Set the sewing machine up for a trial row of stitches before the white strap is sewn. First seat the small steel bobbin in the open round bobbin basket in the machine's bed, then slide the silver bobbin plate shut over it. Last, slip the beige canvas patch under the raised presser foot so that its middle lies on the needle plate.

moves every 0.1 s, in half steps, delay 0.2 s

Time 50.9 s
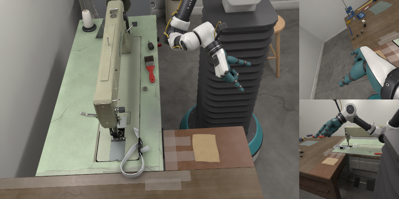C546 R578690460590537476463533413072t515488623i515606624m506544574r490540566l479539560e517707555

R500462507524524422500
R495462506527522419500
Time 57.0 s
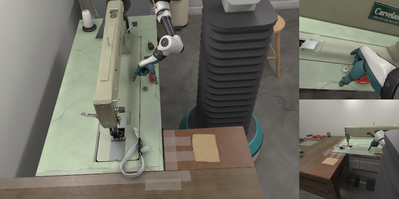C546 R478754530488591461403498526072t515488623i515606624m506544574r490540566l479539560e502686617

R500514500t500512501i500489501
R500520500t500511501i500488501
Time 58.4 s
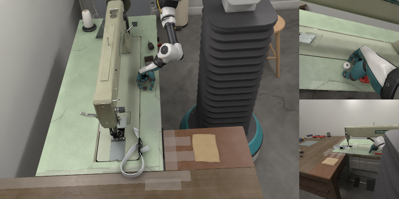C546 R477766530488591461403499526025t516518625i516572625m506543574r490541566l478539559e511693617

Rt499508499i500494499m500500497
Ri500496499m500500497r500500497l500500498
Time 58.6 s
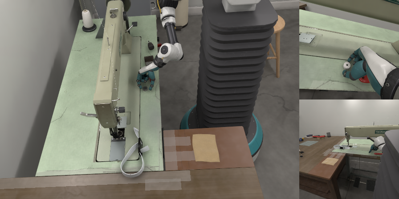C546 R477766530489591461403499526018t516522624i516568625m506543571r490541564l479539557e511693617

Rt499505499i500496499m500500497l500500498
Rm500500497r500500497l500501498
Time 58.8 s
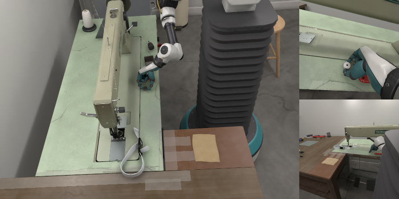C546 R477766530489591461403499526014t517526624i516565624m506543570r490540562l479539556e511693617

Ri500497500m500500497r500500497l501501498
Rt499503500l500501498
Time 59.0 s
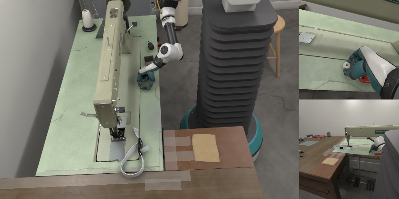C546 R477766531488591461403499526012t516527623i516564624m506543568r490540561l479539555e511693617

Ri500497500m500501498r499501498
Rt499504500i500496500l500501499
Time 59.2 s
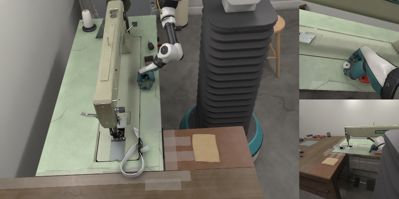C546 R477766531488591461403499526012t516527624i515564624m506544566r490541558l479540553e511693617

Rt499505499m500501499r500501499
Ri501495499r500501499
R501484494t499506499i501494498
R498458487501502502500
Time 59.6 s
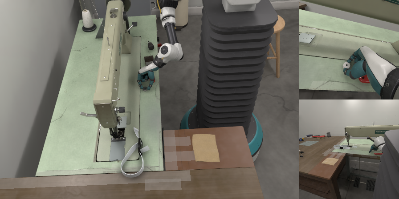C546 R477766531488591461403499526011t516528624i515563625m506544565r490541558l479541552e511693617

R490448460501504504500t500505499i500495499
R479464423502510506500t501503500i500497500m500500501r500500501l500500501
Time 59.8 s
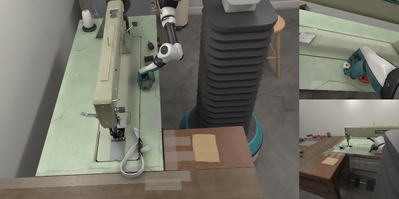C546 R477765530488591461403499526011t515528624i516563625m506544564r490542557l479541552e509692617

R470484395506514508500m500500502r500500502
R467496384506518508500m500500503l500499502
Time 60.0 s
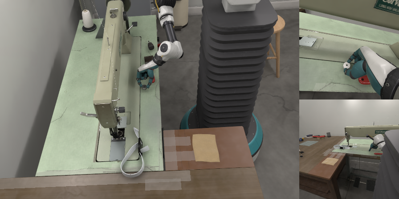C546 R475760526486591462404497527011t515528624i515563625m506544564r490542557l479541552e508694611

R465502388506520511500t501504499i501495499r500500502
R462506391504522512500
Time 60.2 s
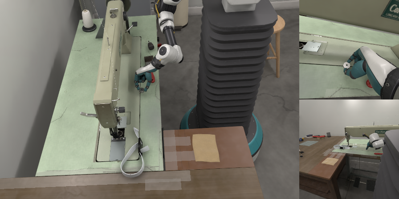C546 R472759516482592464406494532012t516528624i515564625m506544566r490542559l478541553e511702599

R463508398503520510500t500505499i501494499
R463506405500514507500t500506499i501494498
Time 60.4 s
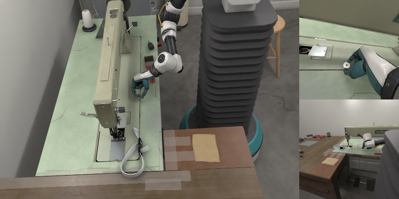C546 R468760505477591467408490539011t516528624i515563625m507544567r490542560l478540554e515708586

R466506413498508504500t500507499i501493498m500500499r500500499l501500499
R465504418498504501500t501508499i501492498r500500498
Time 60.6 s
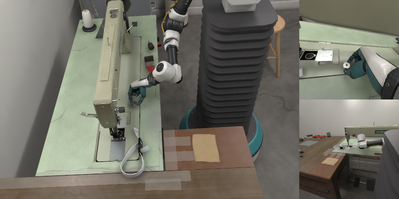C546 R464761495472591470411487545011t516528624i516563625m506544567r490542560l478540554e518710573

R467504420m500500498l500501498
R465504421500502500500r500501498
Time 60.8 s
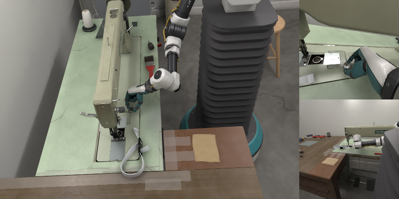C546 R460762486470591470413487547011t516528624i516563625m507544567r490542560l479540554e519710563

R468504421
R467504420497504500500
